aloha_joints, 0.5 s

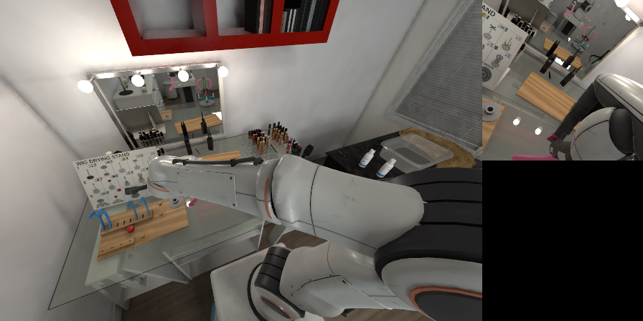R joints -40 -19 134 -62 53 65, 459 189 353, 10 -4 -99, 98 -16 11, 0, tips 21 55 176, 23 75 178, 9 64 89, -15 60 80, -31 59 73. Torso joints 559. Base. Camera 17 129 873, 68 -25 -69, -34 -94 0
[-0.695, -0.327, 2.345, -1.089, 0.917, 1.129, 0.00, 0.021, 0.055, 0.176, 0.023, 0.075, 0.178, 0.009, 0.064, 0.089, -0.015, 0.060, 0.080, -0.031, 0.059, 0.073, 0.559, 0.000, 0.000, 0.000]

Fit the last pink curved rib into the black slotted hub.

[-0.517, -0.383, 2.386, -1.217, 1.335, 1.246, 0.00, 0.025, 0.084, 0.164, 0.029, 0.047, 0.165, 0.009, 0.064, 0.089, -0.015, 0.061, 0.080, -0.030, 0.059, 0.073, 0.558, 0.000, 0.000, 0.000]
